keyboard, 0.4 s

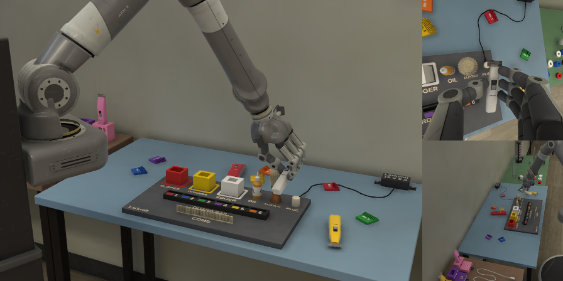R 218 576 1396, 42 90 15, 76 -26 -59, 18, tips 0 -20 174, 30 20 177, 0 22 178, -30 22 178. Base. Camera 732, 0 33 94, 100 0 0

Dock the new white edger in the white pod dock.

> a46 r15 w32 i12 q4 l13 x15
